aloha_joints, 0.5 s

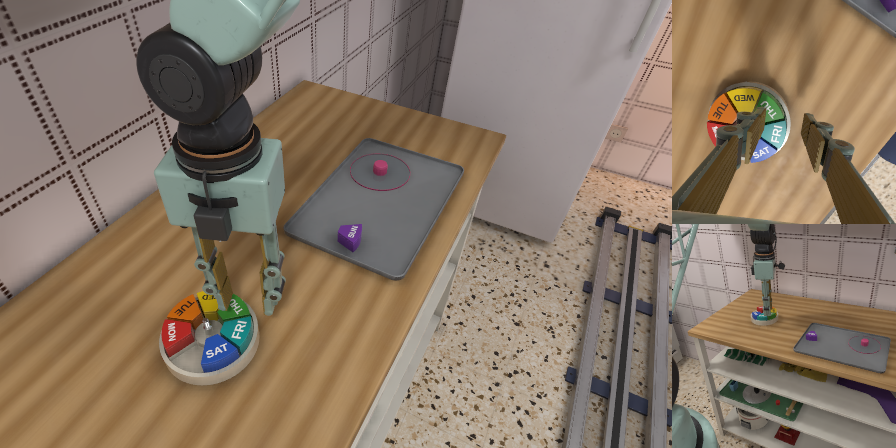R joints -11 43 101 1 36 78, 806 157 94, 1 1 -100, -93 -38 -1, 54. Torso joints 160. Camera 508 444 611, 34 -64 -69, -88 -48 1
[-0.197, 0.747, 1.760, 0.014, 0.628, 1.366, 0.30, 0.160]

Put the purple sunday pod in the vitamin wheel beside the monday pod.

[-0.126, 0.727, 1.807, 0.000, 0.603, 0.586, 0.30, 0.160]
